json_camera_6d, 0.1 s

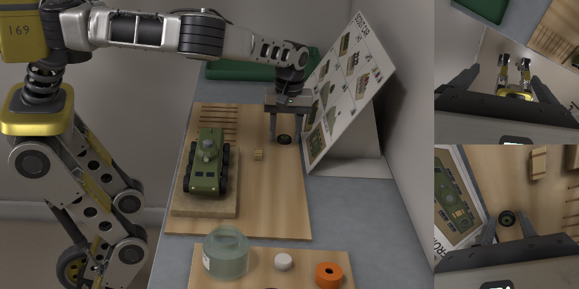R 166 -19 1326, -1 87 50, -100 -4 5, 48. L -116 -463 1451, -1 87 50, 16 49 -86, 110. Base. Camera 662, 1 -87 -50
{"right": {"position": [0.166, -0.019, 1.326], "rotation": [-0.064, 0.494, -0.867, -0.998, -0.043, 0.050], "gripper": 0.048}, "left": {"position": [-0.116, -0.463, 1.451], "rotation": [0.987, -0.069, 0.148, 0.162, 0.491, -0.856], "gripper": 0.110}, "base": [0.000, 0.000, 0.000]}

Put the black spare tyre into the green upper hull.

{"right": {"position": [0.166, -0.019, 1.326], "rotation": [-0.064, 0.494, -0.867, -0.998, -0.035, 0.054], "gripper": 0.031}, "left": {"position": [-0.116, -0.463, 1.451], "rotation": [0.987, -0.069, 0.148, 0.162, 0.491, -0.856], "gripper": 0.110}, "base": [0.000, 0.000, 0.000]}
